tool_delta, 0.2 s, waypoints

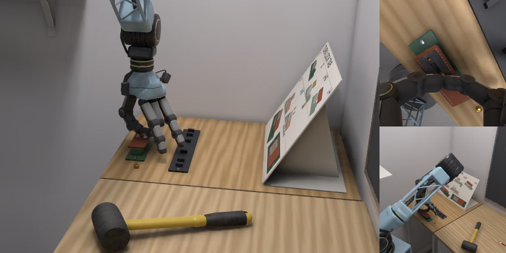R -101 568 1553, 2 100 0, 73 -1 -68, 0, tips 0 -11 152, 30 112 167, 0 8 155, -30 105 171. Camera 604, 1 33 94, 100 -4 0

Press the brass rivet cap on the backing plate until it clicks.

R499501518500499500500t500501504i500499501m500495504r500497502
